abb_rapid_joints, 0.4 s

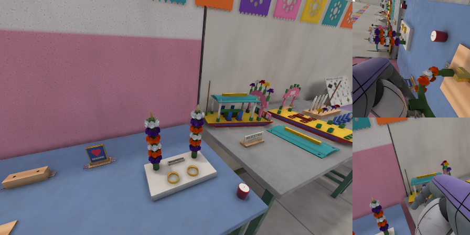R joints 136 130 -57 125 -48 63 -144, 303 -367 379, 39 68 -62, 92 -34 21, 42, tips 15 8 124, 15 85 125, 7 44 74, -10 40 66. L joints 148 122 -100 100 128 -70 -118, 359 530 152, 70 14 -70, -23 97 -3, 6, tips 15 -31 124, 16 -60 125, 7 -44 73, -10 -41 65. Torso joints 297. Base. Head -6 26. Camera 211 -10 450, 90 -9 -43, -10 -99 0
T_ROB_R: MoveAbsJ [135.9,129.6,-56.9,125.3,-47.8,62.8,-143.8], vmax, fine, tool0;
T_ROB_R: g_MoveTo 41.9;
T_ROB_R: Set_thumb [15.0,7.8,124.4];
T_ROB_R: Set_index [15.1,85.4,125.2];
T_ROB_R: Set_middle [6.6,44.0,73.6];
T_ROB_R: Set_ring [-9.7,39.8,65.5];
T_ROB_L: MoveAbsJ [148.3,122.4,-100.0,99.8,127.5,-70.2,-118.1], vmax, fine, tool0;
T_ROB_L: g_MoveTo 6.1;
T_ROB_L: Set_thumb [15.4,-31.0,124.0];
T_ROB_L: Set_index [15.9,-60.4,124.9];
T_ROB_L: Set_middle [6.6,-43.7,72.8];
T_ROB_L: Set_ring [-9.7,-40.6,64.6];
Set_torso [297.0];
Set_base [0.0,0.0,0.0];
Set_head [-6.0,25.7];

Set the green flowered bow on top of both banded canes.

T_ROB_R: g_MoveTo 41.4;
T_ROB_R: Set_thumb [15.2,8.1,124.4];
T_ROB_R: Set_index [15.1,85.6,125.2];
T_ROB_R: Set_middle [6.7,44.0,73.7];
T_ROB_R: Set_ring [-9.7,39.8,65.6];
T_ROB_L: MoveAbsJ [146.1,119.9,-90.9,101.2,127.6,-73.6,-110.4], vmax, fine, tool0;
T_ROB_L: g_MoveTo 0.0;
T_ROB_L: Set_thumb [16.0,-39.2,121.5];
T_ROB_L: Set_index [17.3,-52.0,122.4];
T_ROB_L: Set_middle [6.6,-43.7,69.0];
T_ROB_L: Set_ring [-9.7,-40.6,60.7];
Set_base [0.1,-0.2,0.0];
Set_head [-5.9,25.8];
